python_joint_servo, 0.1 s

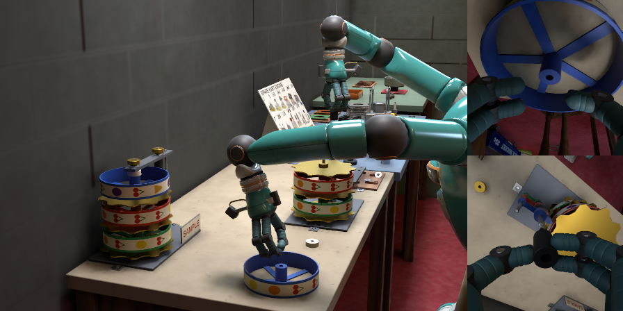R joints 142 44 -72 85 120 -102 -51, 451 7 283, -5 6 -100, -62 78 8, 13, tips 0 -17 129, 12 13 131, -12 13 130. L joints 112 92 -95 73 -79 101 -86, 448 554 64, -38 12 -92, -1 -99 -12, 37, tips 0 28 129, 12 -26 130, -12 -26 131. Torso joints 366. Base. Camera 82 1750 597, 35 -90 -24, -93 -36 -1
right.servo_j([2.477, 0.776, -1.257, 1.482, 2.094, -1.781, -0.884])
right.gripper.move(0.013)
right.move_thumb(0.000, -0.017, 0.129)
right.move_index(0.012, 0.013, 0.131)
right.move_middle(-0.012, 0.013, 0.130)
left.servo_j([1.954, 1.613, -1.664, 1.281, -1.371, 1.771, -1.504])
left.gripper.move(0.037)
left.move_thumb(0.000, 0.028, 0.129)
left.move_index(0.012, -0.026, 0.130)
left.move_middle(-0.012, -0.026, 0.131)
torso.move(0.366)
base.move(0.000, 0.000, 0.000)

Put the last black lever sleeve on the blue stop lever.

right.servo_j([2.469, 0.783, -1.254, 1.497, 2.090, -1.773, -0.884])
right.gripper.move(0.000)
right.move_thumb(0.000, -0.011, 0.126)
right.move_index(0.012, 0.007, 0.128)
right.move_middle(-0.012, 0.008, 0.128)
left.servo_j([1.955, 1.613, -1.664, 1.283, -1.371, 1.771, -1.501])
left.gripper.move(0.038)
